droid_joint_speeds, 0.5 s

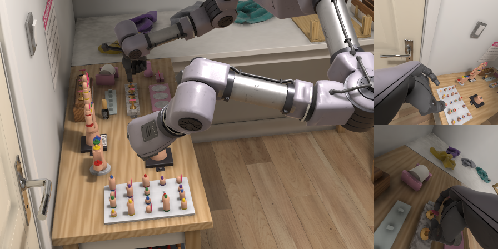R joints -8 34 84 7 -87 112, 312 -589 42, 5 12 -99, -36 -93 -13, 10, tips 15 28 108, 22 62 107, 5 44 74, -11 40 66, -27 37 59. L joints 3 58 114 95 -67 23, 440 309 309, -29 -67 -69, -96 25 16, 24, tips 15 -20 125, 23 -73 125, 5 -43 74, -11 -40 66, -27 -38 59. Torso joints 617. Base. Camera 675 1431 949, -24 -85 -47, -96 29 -5

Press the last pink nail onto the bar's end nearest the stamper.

[-0.09, 0.09, 0.18, 0.08, -0.09, 0.08, 0.85, 0.000, 0.000, 0.000, 0.000, 0.005, 0.004, 0.000, 0.000, 0.000, 0.000, 0.000, 0.000, 0.000, 0.000, 0.000, -0.01, -0.01, 0.01, -0.01, 0.00, 0.01, 0.76, 0.000, 0.000, 0.000, 0.000, 0.000, 0.000, 0.000, 0.000, 0.000, 0.000, 0.000, 0.000, 0.000, 0.000, 0.000, 0.000, 0.000, 0.000, 0.000]
